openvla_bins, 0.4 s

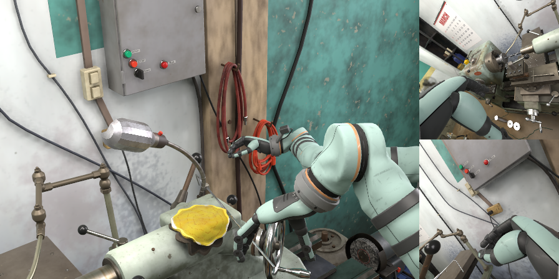R 68 42 1711, -78 46 -43, -61 -38 69, 3, tips 13 31 105, 18 47 105, 4 47 105. L 97 167 854, 3 90 44, 99 3 -13, 81, tips 13 10 103, 18 -89 104, 3 -89 105. Camera 1991, -3 -90 -44

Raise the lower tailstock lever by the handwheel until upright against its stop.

149 175 174 115 129 136 9 128 128 128 128 128 128 128 128 128 128 128 128 128 128 128 255 128 128 128 128 128 128 128 128 128
